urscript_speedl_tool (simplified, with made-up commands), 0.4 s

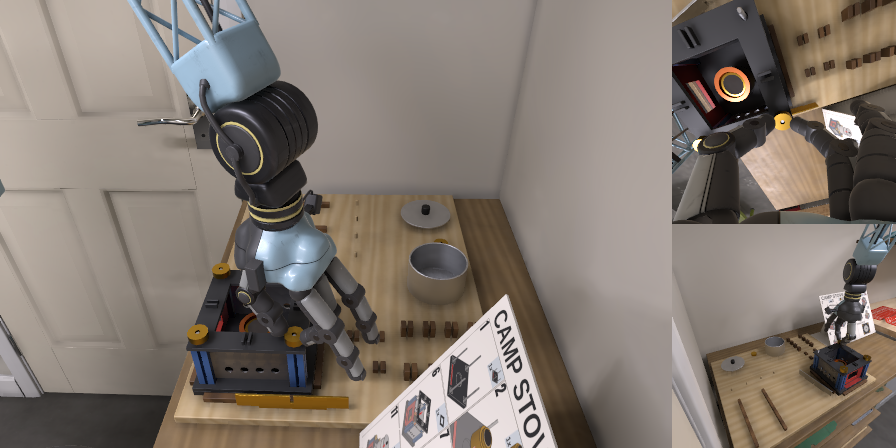R -65 494 461, 4 100 -1, 91 -4 -41, 19, tips 0 -24 176, 30 95 176, 0 18 178, -30 99 175. Base. Camera 634, -1 58 81, 100 2 0

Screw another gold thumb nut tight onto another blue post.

speedl(in_tool([0.001, 0.000, -0.002, -0.01, -0.06, 1.81]), a=5)
rq_move(255)
set_thumb([0.000, -0.013, 0.005])
set_index([0.000, 0.015, -0.007])
set_middle([0.000, 0.023, 0.011])
set_ring([0.000, 0.007, -0.004])
set_base([0.000, 0.000, 0.000])
